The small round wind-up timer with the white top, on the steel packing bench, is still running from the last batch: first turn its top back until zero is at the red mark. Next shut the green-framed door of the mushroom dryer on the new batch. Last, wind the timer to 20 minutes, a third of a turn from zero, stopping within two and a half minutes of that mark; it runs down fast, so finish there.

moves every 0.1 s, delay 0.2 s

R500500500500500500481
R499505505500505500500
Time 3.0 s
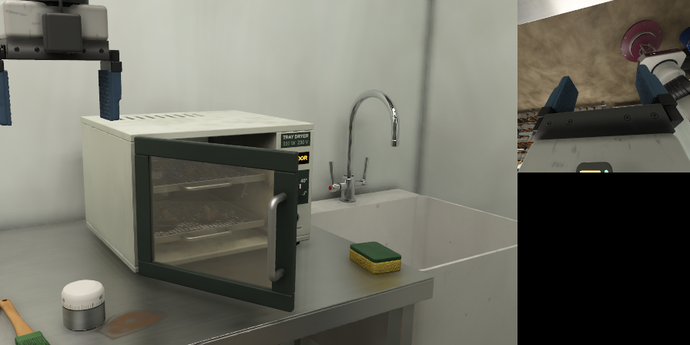C511 R451511387500600500585500553094e599422353

R497511513500512500500
R494519522500521500500
R493524529500529500500
R492527532500533500500
R492526531500534500500
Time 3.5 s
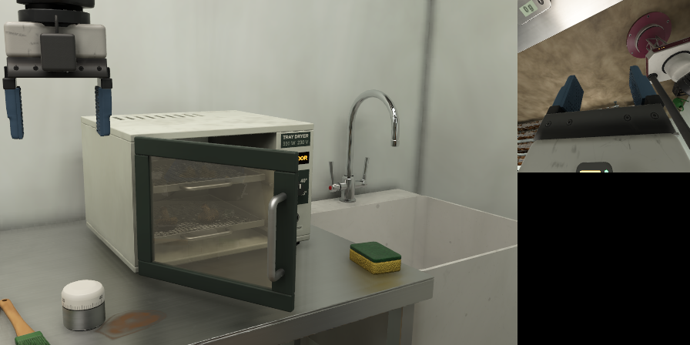C511 R449517394500600500595500532075e595422354

R493525530500535500500
R493524530501535500500
R493524528501534500500
R493523527500534500500
R493524527500535500500
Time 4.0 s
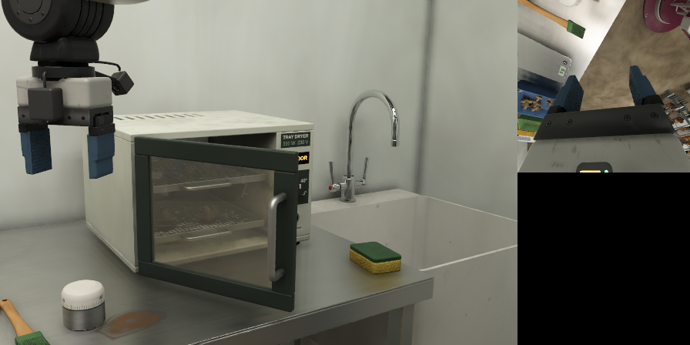C511 R445532412500600500593500462075e581425361

R493525527501535500500
R493527526501534500500
R494527525500534500500
R494528525500535501500
R494531525501535500500
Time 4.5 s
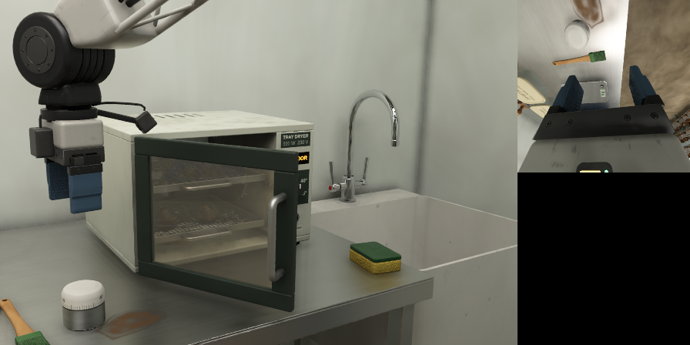C511 R441546426500600500550499414075e569428368

R494534524501534500500
R494538523500534500500
R495538519500528500500
R497536514500517500500
R498527508500508501500
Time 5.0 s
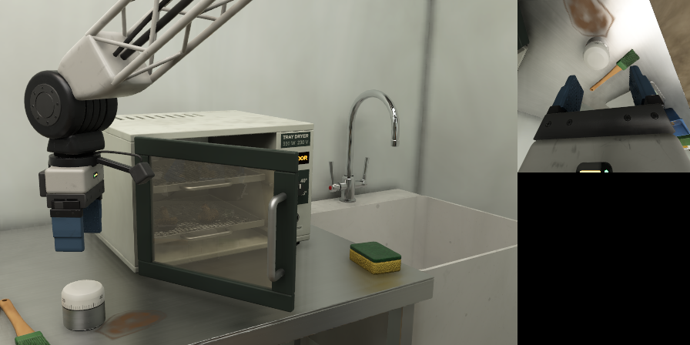C511 R438563438500600500495500400075e559433376

R499517503
R500507501
R500502500
hold
hold
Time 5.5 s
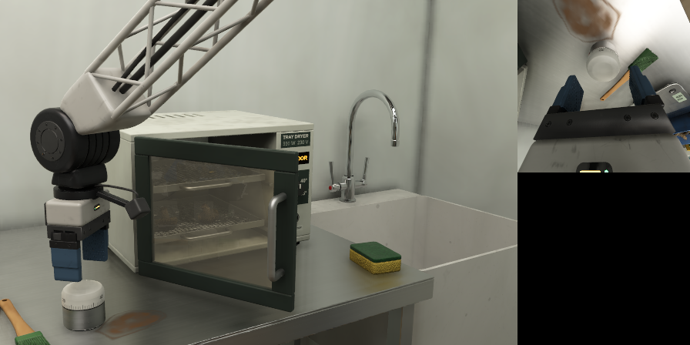C511 R437573441500600500484499401075e553436380

hold
R499513501
R499525502
R500526501
R500518500
R500511500
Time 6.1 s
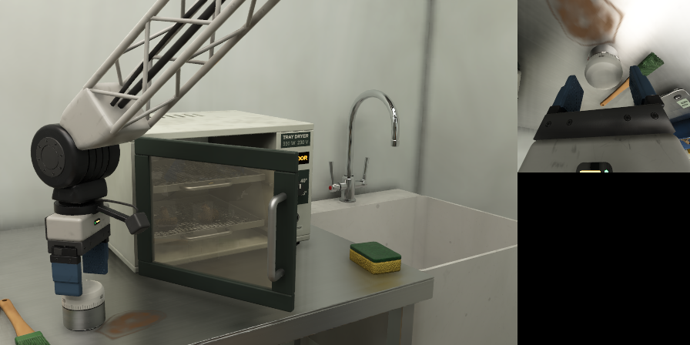C511 R437580441500600500484499401075e550438382

hold
hold
R500500500500500500479
hold
hold
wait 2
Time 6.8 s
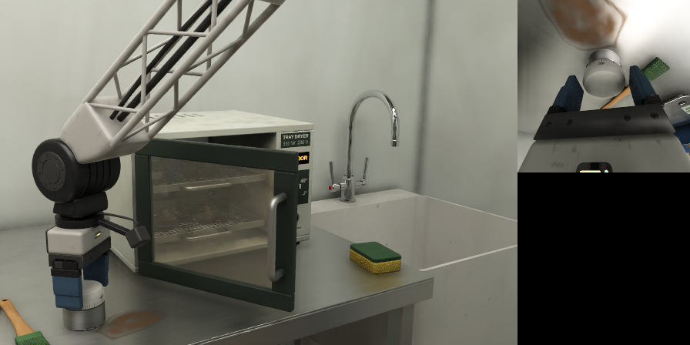C511 R437584441500600500484500401075e548440383

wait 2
R500503500500500500492
R500507500500498500500
R500507500501490500500
R500507500500479500500
R500507500500466500500
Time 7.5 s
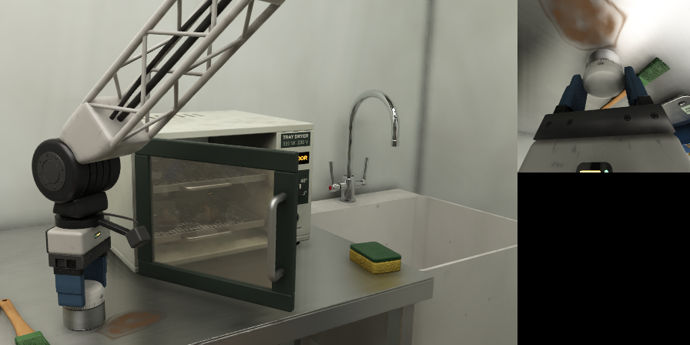C511 R437584441500600500485500401061e547440383

R500507500500456500500
R500507499500451500500
R500507499500450500500
R500507499500450500500
R500507499500451500500
